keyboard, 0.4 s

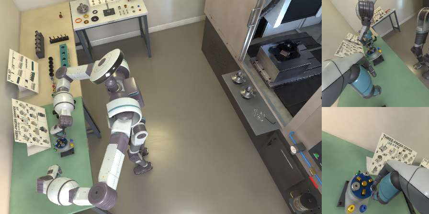R -865 1652 790, 1 100 -1, -100 1 7, 8, tips 18 37 153, 25 75 154, 9 55 87. L -780 1611 467, 0 100 -1, 34 0 -94, 19, tips 22 -31 153, 23 -85 155, 9 -55 93. Base. Camera 1805, -4 84 53, 100 5 0

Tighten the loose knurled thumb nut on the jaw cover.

R> z7 thumb -7 -13 2 index 4 13 2
